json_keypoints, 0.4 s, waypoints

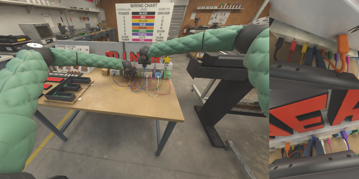R 961 34 1014, 63 0 -78, 0 -100 0, 12. L 960 141 912, 63 -19 -75, 0 -97 24, 12. Base. Head 8 38. Camera 146 14 1372, 77 11 -62, 14 -99 0
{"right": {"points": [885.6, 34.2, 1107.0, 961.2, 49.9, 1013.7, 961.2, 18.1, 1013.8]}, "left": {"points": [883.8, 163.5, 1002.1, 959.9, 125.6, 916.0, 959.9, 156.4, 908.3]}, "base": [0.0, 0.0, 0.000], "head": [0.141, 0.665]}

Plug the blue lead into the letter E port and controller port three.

{"right": {"points": [884.3, 33.7, 1104.8, 961.3, 57.3, 1012.8, 961.5, 10.5, 1012.9]}, "left": {"points": [882.6, 163.6, 999.4, 960.0, 119.0, 915.9, 959.8, 164.4, 904.6]}, "base": [0.2, 0.2, 0.000], "head": [0.150, 0.664]}
